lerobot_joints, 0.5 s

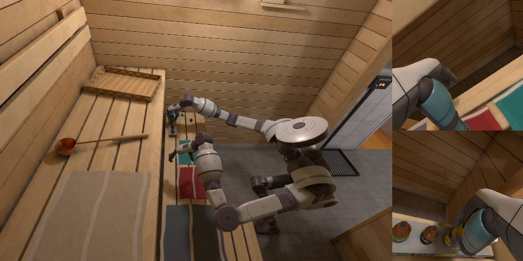R joints 84 50 -12 83 40 -80 17, 898 -599 90, 1 -1 -100, 96 -29 1, 15, tips 22 39 153, 31 75 155, 6 75 154. L joints 123 19 -72 103 45 -98 74, 814 -105 167, 0 0 -100, -100 0 0, 119, tips 22 14 152, 30 -130 154, 6 -130 154. Torso joints 121. Base. Camera 867 707 1230, -10 -71 -69, -99 4 11
{"right_j1.pos": 84.3, "right_j2.pos": 49.9, "right_j3.pos": -11.9, "right_j4.pos": 82.9, "right_j5.pos": 39.9, "right_j6.pos": -80.4, "right_j7.pos": 17.5, "right_grip.pos": 13, "right_thumb_x.pos": 22.1, "right_thumb_y.pos": 39.3, "right_thumb_z.pos": 153.0, "right_index_x.pos": 30.5, "right_index_y.pos": 75.2, "right_index_z.pos": 154.5, "right_middle_x.pos": 5.9, "right_middle_y.pos": 74.8, "right_middle_z.pos": 154.4, "left_j1.pos": 122.9, "left_j2.pos": 18.7, "left_j3.pos": -72.4, "left_j4.pos": 103.2, "left_j5.pos": 45.1, "left_j6.pos": -97.7, "left_j7.pos": 73.9, "left_grip.pos": 100, "left_thumb_x.pos": 21.6, "left_thumb_y.pos": 13.6, "left_thumb_z.pos": 151.9, "left_index_x.pos": 29.9, "left_index_y.pos": -129.7, "left_index_z.pos": 153.6, "left_middle_x.pos": 5.8, "left_middle_y.pos": -130.2, "left_middle_z.pos": 154.5, "t1.pos": 121.4, "forward.pos": 0.0, "left.pos": 0.0, "turn_left.pos": 0.0}

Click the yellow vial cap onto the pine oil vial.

{"right_j1.pos": 84.1, "right_j2.pos": 49.8, "right_j3.pos": -11.9, "right_j4.pos": 82.7, "right_j5.pos": 39.8, "right_j6.pos": -80.2, "right_j7.pos": 17.4, "right_grip.pos": 0, "right_thumb_x.pos": 22.8, "right_thumb_y.pos": 52.3, "right_thumb_z.pos": 149.9, "right_index_x.pos": 29.1, "right_index_y.pos": 68.6, "right_index_z.pos": 152.3, "right_middle_x.pos": 5.6, "right_middle_y.pos": 70.0, "right_middle_z.pos": 152.3, "left_j1.pos": 122.9, "left_j2.pos": 18.7, "left_j3.pos": -72.4, "left_j4.pos": 103.1, "left_j5.pos": 45.1, "left_j6.pos": -97.6, "left_j7.pos": 73.9, "left_grip.pos": 100, "left_thumb_x.pos": 21.6, "left_thumb_y.pos": 13.6, "left_thumb_z.pos": 151.9, "left_index_x.pos": 29.9, "left_index_y.pos": -129.7, "left_index_z.pos": 153.6, "left_middle_x.pos": 5.8, "left_middle_y.pos": -130.2, "left_middle_z.pos": 154.5, "t1.pos": 121.4, "forward.pos": 0.0, "left.pos": 0.1, "turn_left.pos": 0.0}
